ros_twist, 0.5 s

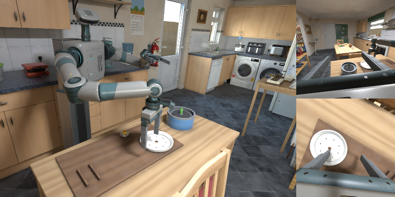R 724 -403 83, 0 0 -100, -12 -99 0, 122. L 586 173 349, 78 -62 -7, -61 -78 13, 128. Base. Camera 941 -1083 583, -31 87 -38, 93 36 6

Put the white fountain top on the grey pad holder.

right_twist: {linear: {x: 0.000, y: 0.001, z: -0.046}, angular: {x: 0.00, y: 0.00, z: 0.00}}
right_gripper: {position: 0.082}
left_twist: {linear: {x: 0.000, y: 0.000, z: 0.000}, angular: {x: 0.00, y: 0.00, z: 0.00}}
left_gripper: {position: 0.128}
cmd_vel: {linear: {x: 0.000, y: 0.000}, angular: {z: 0.000}}
